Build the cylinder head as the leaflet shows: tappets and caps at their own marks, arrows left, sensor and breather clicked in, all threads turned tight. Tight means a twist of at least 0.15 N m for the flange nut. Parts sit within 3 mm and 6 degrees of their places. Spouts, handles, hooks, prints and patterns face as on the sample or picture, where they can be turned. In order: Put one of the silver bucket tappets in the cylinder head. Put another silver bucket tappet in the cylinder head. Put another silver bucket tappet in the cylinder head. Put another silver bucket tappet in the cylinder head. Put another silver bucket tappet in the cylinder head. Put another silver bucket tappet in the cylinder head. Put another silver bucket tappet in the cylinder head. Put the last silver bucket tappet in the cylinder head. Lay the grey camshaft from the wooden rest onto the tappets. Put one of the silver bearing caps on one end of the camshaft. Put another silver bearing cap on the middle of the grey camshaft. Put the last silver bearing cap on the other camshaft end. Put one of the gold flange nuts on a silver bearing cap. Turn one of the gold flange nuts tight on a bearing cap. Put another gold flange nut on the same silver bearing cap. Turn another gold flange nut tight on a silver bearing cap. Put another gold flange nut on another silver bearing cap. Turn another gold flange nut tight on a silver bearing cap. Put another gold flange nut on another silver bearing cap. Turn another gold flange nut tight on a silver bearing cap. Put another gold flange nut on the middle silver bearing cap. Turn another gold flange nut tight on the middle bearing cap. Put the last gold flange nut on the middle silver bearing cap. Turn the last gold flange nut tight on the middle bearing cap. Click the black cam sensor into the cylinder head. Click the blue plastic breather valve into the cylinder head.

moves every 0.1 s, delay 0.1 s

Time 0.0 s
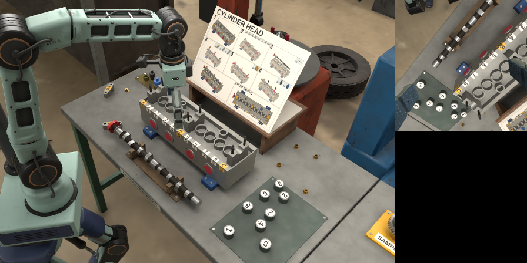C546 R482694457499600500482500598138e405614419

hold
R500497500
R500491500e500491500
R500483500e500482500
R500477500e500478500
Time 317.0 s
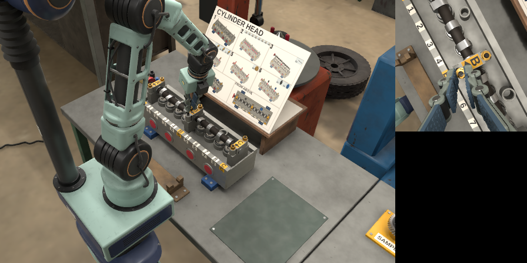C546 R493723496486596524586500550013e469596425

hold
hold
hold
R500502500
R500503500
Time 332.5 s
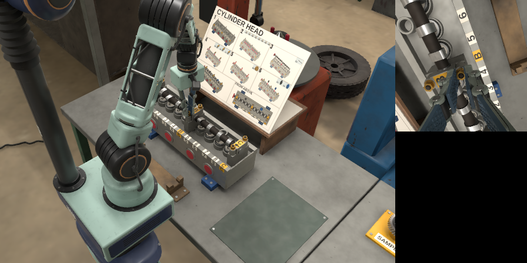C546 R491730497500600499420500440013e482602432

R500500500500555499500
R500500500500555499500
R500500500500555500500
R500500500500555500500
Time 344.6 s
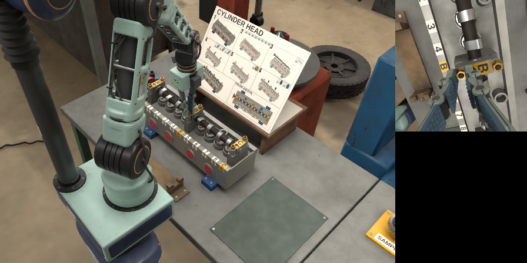C546 R490730497500600500571500571014e468600437

hold
R500500500500508500500
R500500500500514500500
R500500500500514500500
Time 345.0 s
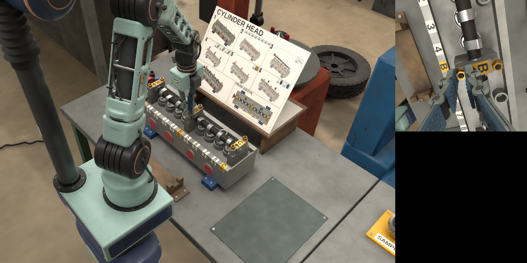C546 R490730497500600500571500570013e468600438

R500500500500510500500
hold
R500500500500503500500
hold
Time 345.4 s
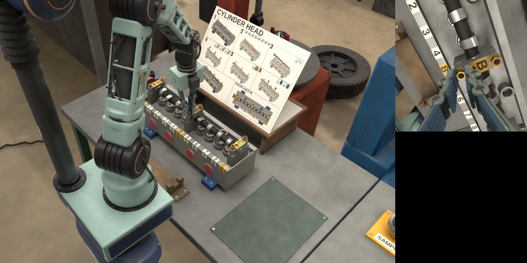C546 R490730497500600499581500559014e467600438

hold
R500500500500501500512
hold
hold
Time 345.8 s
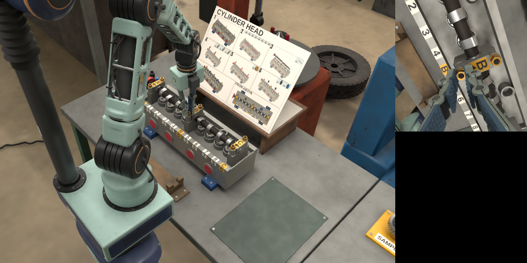C546 R490730497500600499582500558014e467600438

hold
hold
hold
R500498500
R500494500
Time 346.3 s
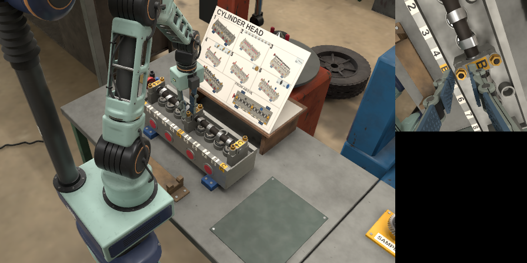C546 R490730497500600499582500557026e467600438

R500488500
R500483500
R500483500
R500487500
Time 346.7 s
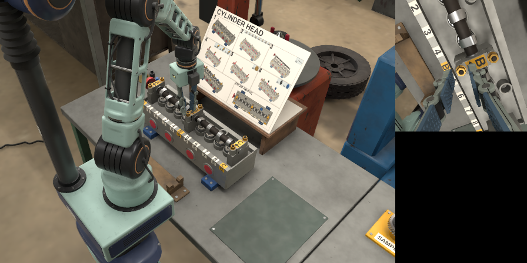C546 R490726497500600500582500557026e466599435

R500493500
hold
hold
hold
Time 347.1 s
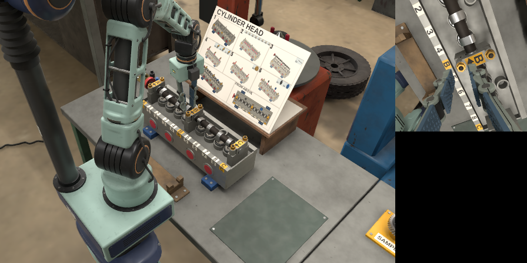C546 R490721497500600500582500557026e465598433

B500501500
B500504500
R500500500 B500509500
B500514500
B500519500
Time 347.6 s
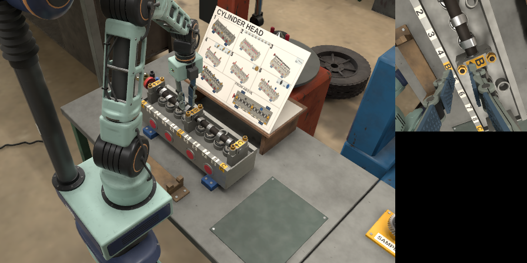C546 R489721499500600500582500557026e464598434

B500522500
B499526500
B499529500
B500532500
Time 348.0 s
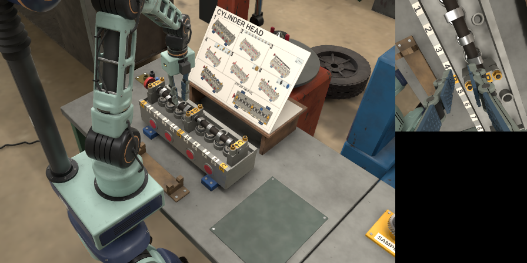C546 R482722506500600500582500557026e458598441

B500534500
B500535500
B499537500
B499538500
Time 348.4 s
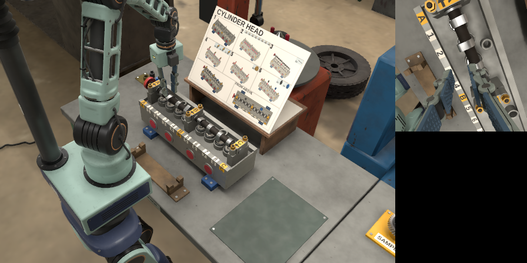C546 R471721517500600499582500557026e448598451

B500538500
B500537500
B500536500
B500534500
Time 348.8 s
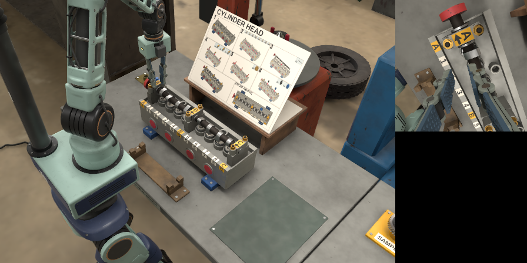C546 R460722529500600499582500557026e437598464

B500532500
B499528500
B499525500
B500521500
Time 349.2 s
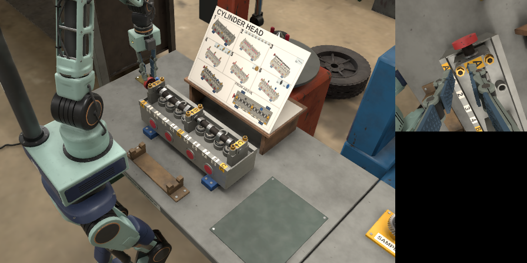C546 R451722539500600499582500557026e427598474

B500517500
B500513500
B500509500
hold
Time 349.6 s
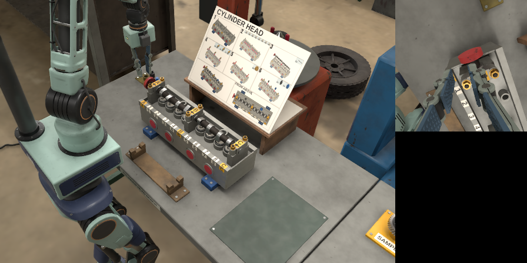C546 R447722543500600499582500557026e422598479

hold
hold
hold
hold
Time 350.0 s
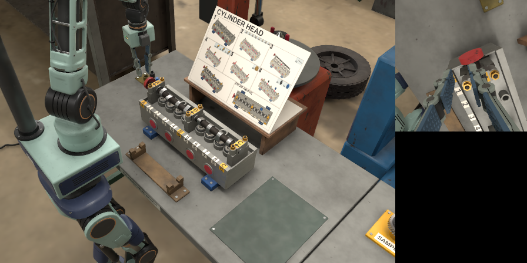C546 R446722544500600499582500557026e421598480

R500501505500496500511
R500502512500491500500
R499505522500483500500
R499508531500475500500
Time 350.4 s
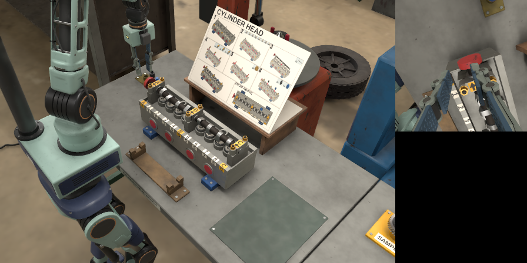C546 R446722548500600499576500565037e422599482

R499512537500470500500
R499515540500468500500
R499518541500468500500
R499522541501467501500
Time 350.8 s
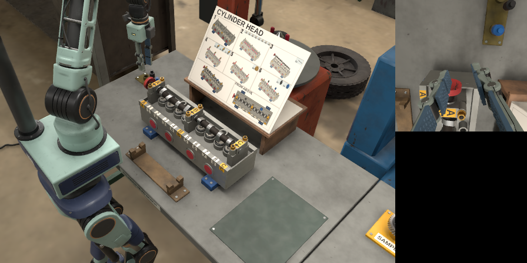C546 R445727564500600499540501592037e427605494

R500525541501467501500
R500525541501467500500
R499526541501467500500
R498526541501467500500
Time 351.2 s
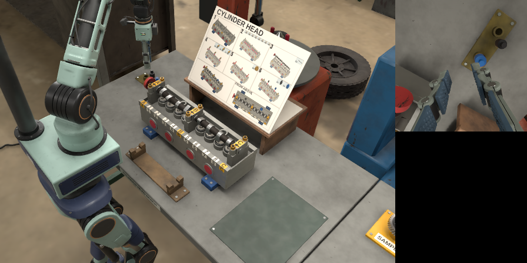C546 R445738581500600498492502600037e433617509

R499527541501467500500
R499527540501468500500
R499527535502472500500
R499525528502478500500
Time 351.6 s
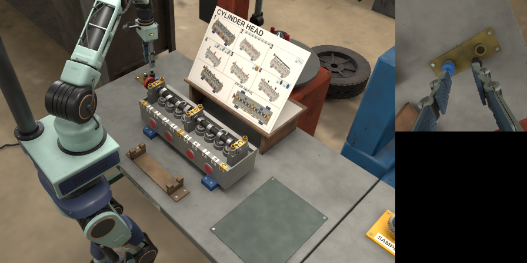C546 R445749599500600498447501584037e438634523

R499519518501485500500
R500512510501492500500
R500505504501497500500
hold
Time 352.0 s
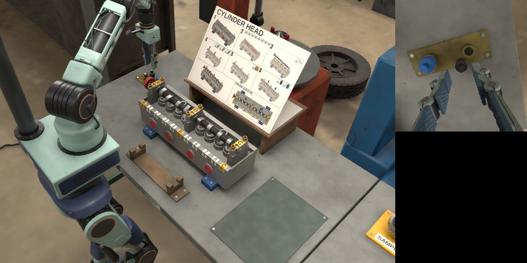C546 R444756606499600499431501573037e439646529

R500500500
hold
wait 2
R501500501
hold
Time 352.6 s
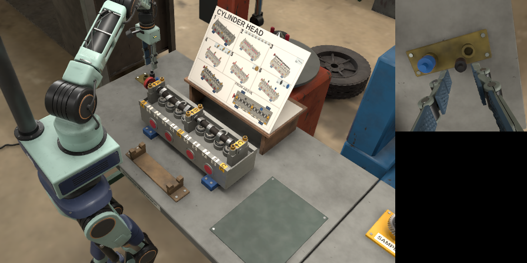C546 R444757606499600499431500572037e439646529

hold
hold
R500503499
R500506499
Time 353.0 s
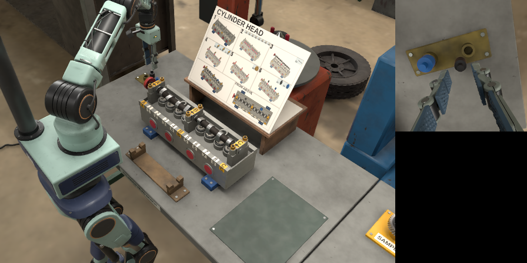C546 R444757606499600499431500572037e439646529

R500511499
R500515500
R500517499
R500516500
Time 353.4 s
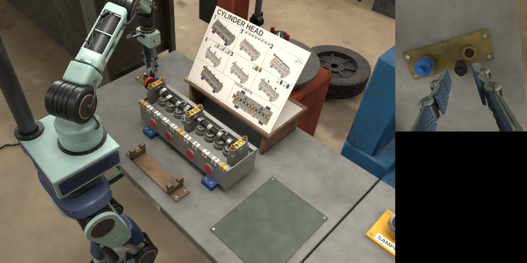C546 R444761606499600499431500572037e439648530

R500515500
R500513500
R500510499
R500507500
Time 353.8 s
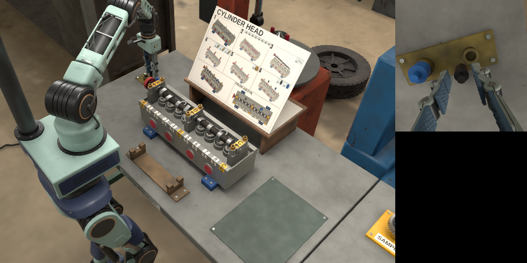C546 R444768605499600499431500573037e439652532

R500505500
R500504500
hold
hold
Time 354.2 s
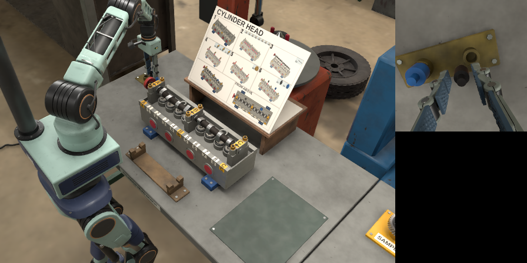C546 R445770606499600499431500573037e439653532

R500500500500499500463
hold
R500500500500500500500
hold
hold
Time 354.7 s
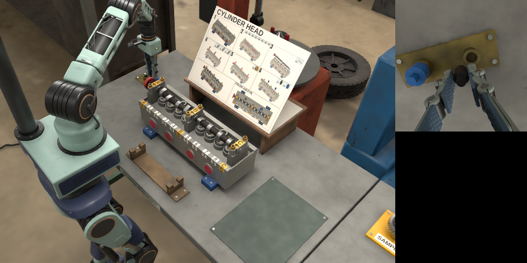C546 R445770606500600499431500572023e439654532

hold
hold
hold
R500495500
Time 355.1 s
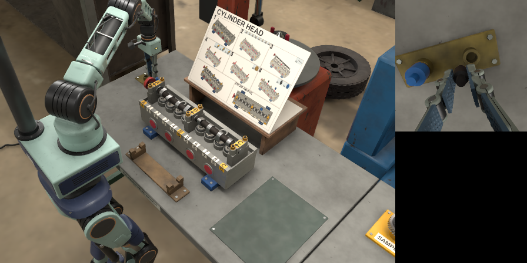C546 R445770606500600499431500572022e439654532

R500490500
R500481499
R501473498e503483492
R506466493e505476487
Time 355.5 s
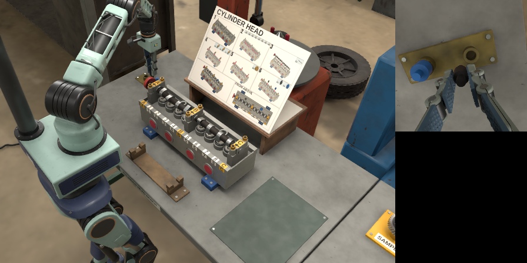C546 R444765605500600500431500572022e439651531

R511464485e507471482
R518467474
R524471465
R528475460
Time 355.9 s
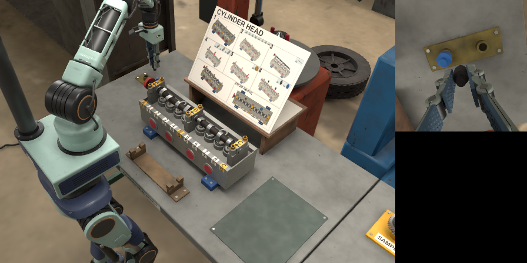C546 R451750597500600500431500572022e442638524

R528478458
R528480457
R526479455
R523479455
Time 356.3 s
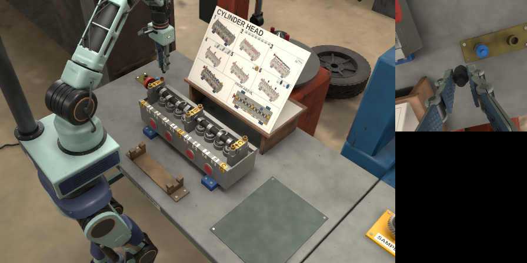C546 R463741579500600500431500572022e447624509

R521479453
R519479453
R519479453
R519479453
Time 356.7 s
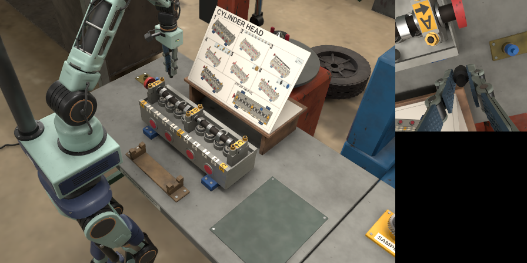C546 R472732559500600500431500572022e448612493

R519480452
R518482453
R517486457
R513497466
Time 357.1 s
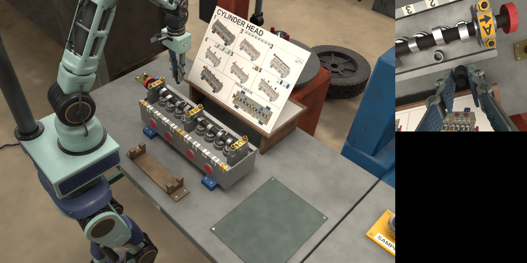C546 R480723538500600500431500572022e444603478

R510509475
R506523485e512505499
R503531492
R502527497
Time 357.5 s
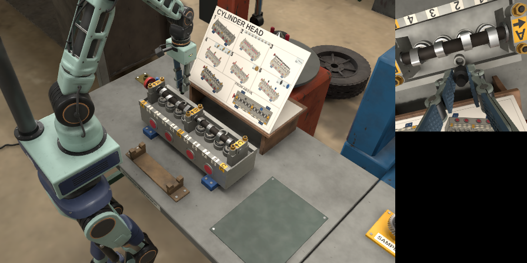C546 R483729529499600499431500572022e445602474

R500517500
R500507501
R500502500
hold
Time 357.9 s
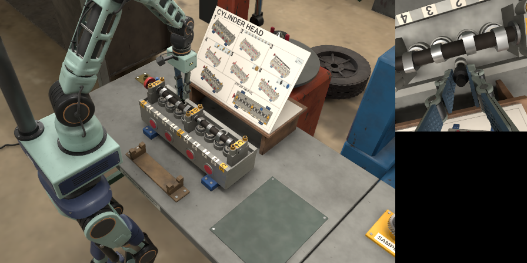C546 R484736528499600499431500572022e449605476

hold
R500502500
R500505500
R500507500
R500508500
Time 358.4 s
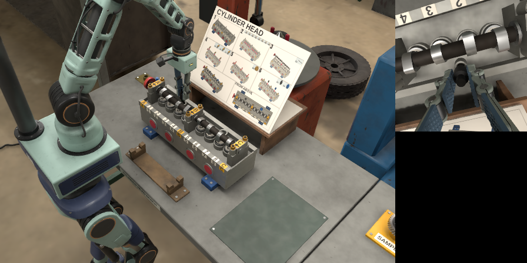C546 R484736528500600499431500572022e450606477

R500508500
R500508500
R500508500
R500508500
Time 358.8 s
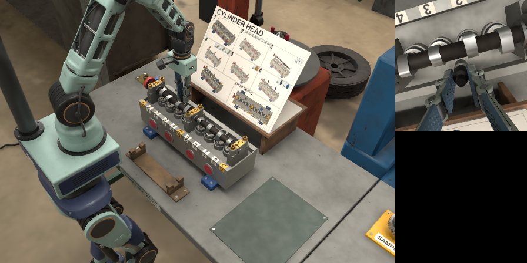C546 R484740528499600499431500572022e451607478

R500510500
R500511500
R500513500
R500517499500500500500
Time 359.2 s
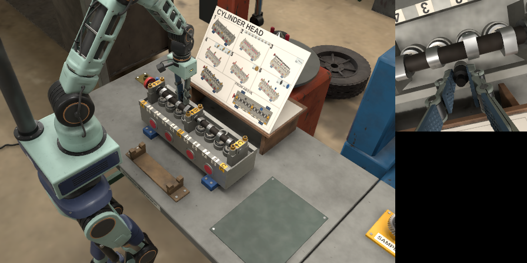C546 R484742528500600500431500572022e453608480

R500518499
R500519500
R500520500
R500519500
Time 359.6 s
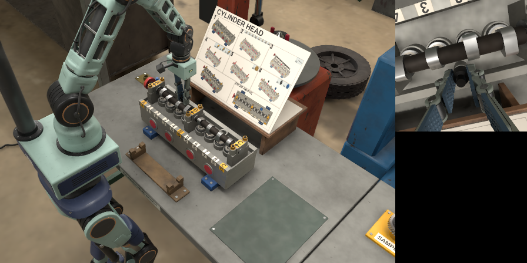C546 R484743528501600500431500572022e453608480

R500514499
R500510499
R500504499
R500499499
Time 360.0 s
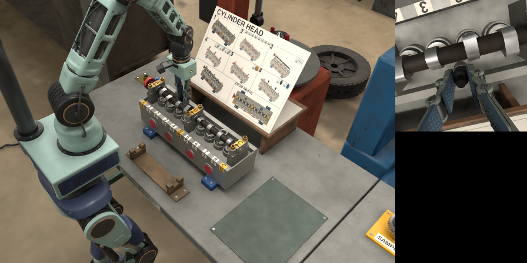C546 R484743528501600500431500572022e453608480

R500496500
R500494500
hold
hold
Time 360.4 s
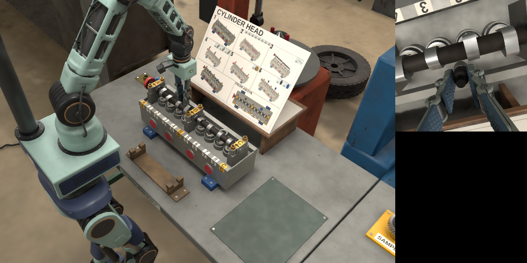C546 R484743528500600500431500572022e452608480

R500494499500500500514
hold
hold
hold
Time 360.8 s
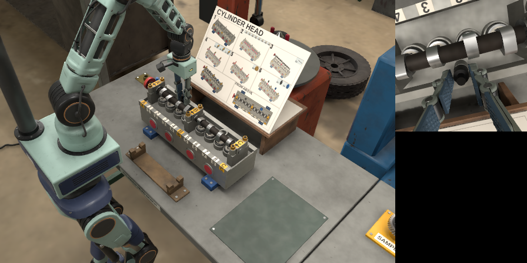C546 R484741528501600500431500572034e452607479

hold
hold
R499497500
R499490500
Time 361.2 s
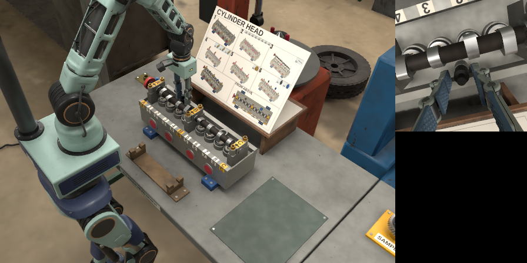C546 R484742528500600500431500572036e452607479

R499478502
R498466504
R494464512500500500506
R489469522
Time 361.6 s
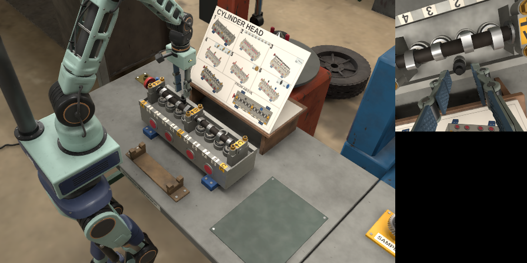C546 R483733529500600500431500572036e447604476

R483480533
R479490543
R477502547
R477514547
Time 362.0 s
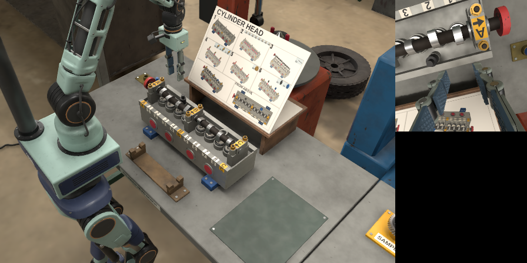C546 R475723545500600500431501572042e443603479

R477523545
R478528543e511523535
R479530542
R480531541
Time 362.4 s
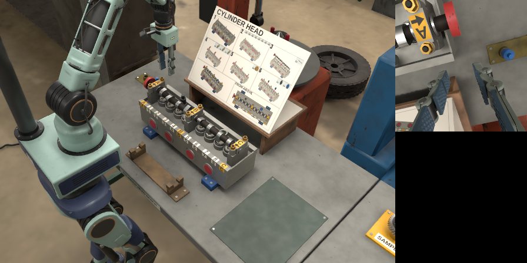C546 R467731562500600499431501572042e446611494

R479531541
R479531542
R482531538501500500500
R484530532
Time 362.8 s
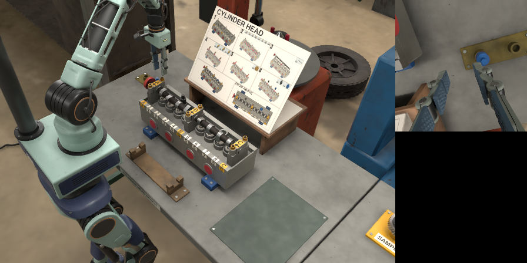C546 R456746582500600499431501572042e446624510

R489525522
R493517513
R497510507
hold
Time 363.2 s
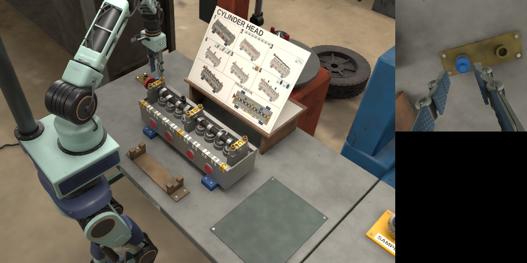C546 R452755590500600499431501572042e445634520

hold
hold
R500503499
R500506500
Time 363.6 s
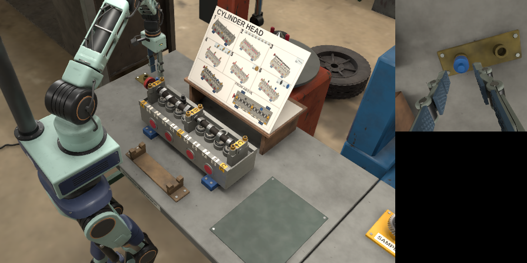C546 R452756591500600500431500572042e445635521

R500511500
R500515500
R500517500
R500516500
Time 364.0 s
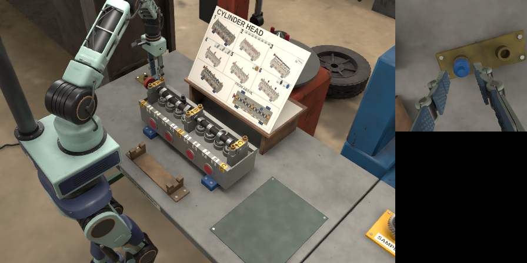C546 R452762590500600500431500572042e445638522

R500514500
R500512500
R500510500
R501508500
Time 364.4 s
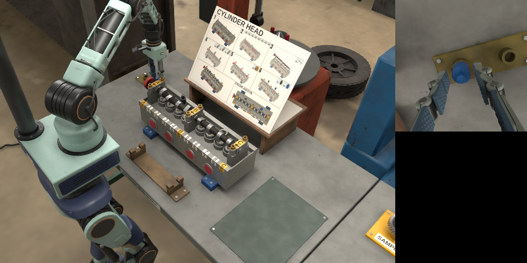C546 R452767591500600500431500572042e445641524

R501505500
R500504500
hold
hold
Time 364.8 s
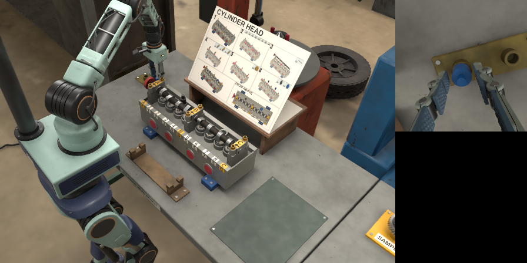C546 R452770591500600500431500572042e445643525

R500500500500500500460
R500500500500500500460
R500500500500500500460
hold
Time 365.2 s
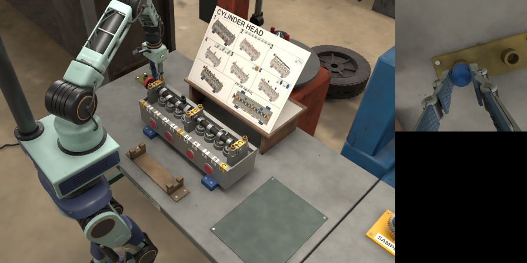C546 R452770591500600500431500572030e445643525

hold
hold
hold
hold
R500495500
